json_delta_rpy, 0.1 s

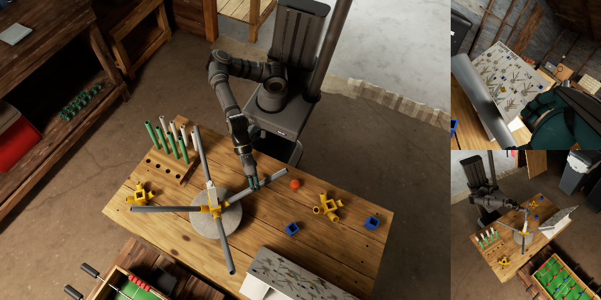R 528 143 980, 8 38 -92, 84 47 27, 44, tips 11 11 104, 17 68 105, 3 68 105. Base. Camera 927 273 1918, -42 -27 -87, -49 87 -3

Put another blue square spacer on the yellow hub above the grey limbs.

{"arm": {"position": {"x": -5.2, "y": 2.5, "z": 15.3}, "rotation": {"roll": 0.5, "pitch": 2.2, "yaw": -1.1}, "grip": 0.74}}
